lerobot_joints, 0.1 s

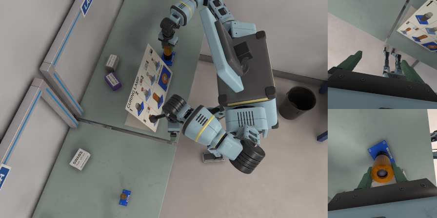R joints 122 73 -103 120 -89 85 166, 409 -353 110, 0 1 -100, -88 48 0, 51. L joints 8 140 39 105 140 -90 39, 392 272 398, 0 0 -100, 0 -100 0, 110. Torso joints 443. Base. Camera 428 682 1521, 0 -40 -92, -100 0 0
{"right_j1.pos": 121.6, "right_j2.pos": 72.5, "right_j3.pos": -102.8, "right_j4.pos": 120.3, "right_j5.pos": -89.5, "right_j6.pos": 84.8, "right_j7.pos": 166.2, "right_grip.pos": 46, "left_j1.pos": 7.9, "left_j2.pos": 140.3, "left_j3.pos": 39.0, "left_j4.pos": 104.6, "left_j5.pos": 140.3, "left_j6.pos": -90.1, "left_j7.pos": 39.0, "left_grip.pos": 100, "t1.pos": 443.5, "forward.pos": 0.0, "left.pos": 0.0, "turn_left.pos": 0.0}

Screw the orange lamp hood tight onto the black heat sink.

{"right_j1.pos": 121.6, "right_j2.pos": 72.7, "right_j3.pos": -102.8, "right_j4.pos": 120.1, "right_j5.pos": -89.5, "right_j6.pos": 84.8, "right_j7.pos": 165.9, "right_grip.pos": 58, "left_j1.pos": 7.9, "left_j2.pos": 140.3, "left_j3.pos": 39.0, "left_j4.pos": 104.6, "left_j5.pos": 140.4, "left_j6.pos": -90.1, "left_j7.pos": 39.0, "left_grip.pos": 100, "t1.pos": 443.5, "forward.pos": 0.0, "left.pos": 0.0, "turn_left.pos": 0.0}
